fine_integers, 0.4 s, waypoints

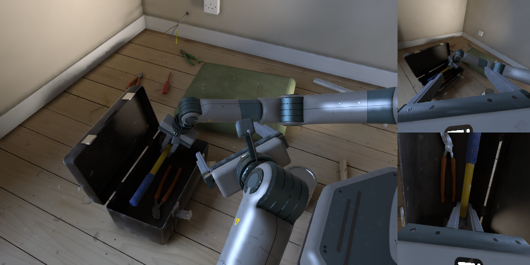R 826 -116 118, 41 3 -91, 91 7 41, 20. L 502 98 516, 53 -68 -51, -63 -71 31, 128. Camera 337 553 1023, 33 -63 -70, -89 -45 -1
82611,-11614,11846,19132,20713,4398,1968,50150,9788,51624,22202,-6256,10610,12800

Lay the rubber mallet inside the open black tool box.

82550,-11589,4919,19121,20730,4389,19,50140,9760,51655,22199,-6270,10622,12800
